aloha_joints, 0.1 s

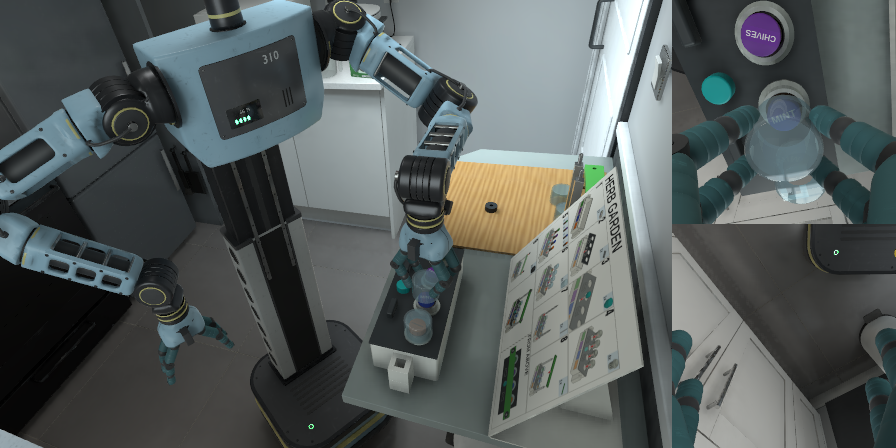R joints -10 84 -50 128 -141 52 149, 212 -320 -6, 0 0 -100, 0 100 0, 112, tips 19 -66 131, 19 66 131, -19 66 131, -19 -66 131. L joints 56 22 -65 89 -121 99 76, 483 74 147, 0 0 -100, 95 32 0, 30, tips 19 23 131, 19 -23 130, -19 -24 130, -19 24 131. Torso joints 904. Base. Camera 906 -323 761, -68 38 -62, 57 81 -14
[0.982, 0.389, -1.129, 1.550, -2.120, 1.722, 1.322, 0.27, 0.019, 0.023, 0.131, 0.019, -0.023, 0.130, -0.019, -0.024, 0.130, -0.019, 0.024, 0.131, -0.183, 1.460, -0.865, 2.240, -2.467, 0.915, 2.605, 1.00, 0.019, -0.066, 0.131, 0.019, 0.066, 0.131, -0.019, 0.066, 0.131, -0.019, -0.066, 0.131, 0.904, 0.000, 0.000, 0.000]

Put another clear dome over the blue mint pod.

[0.980, 0.397, -1.128, 1.555, -2.119, 1.721, 1.319, 0.13, 0.018, 0.016, 0.129, 0.020, -0.010, 0.126, -0.018, -0.010, 0.126, -0.018, 0.010, 0.127, -0.183, 1.460, -0.865, 2.240, -2.467, 0.915, 2.605, 1.00, 0.019, -0.066, 0.131, 0.019, 0.066, 0.131, -0.019, 0.066, 0.131, -0.019, -0.066, 0.131, 0.904, 0.000, 0.000, 0.000]
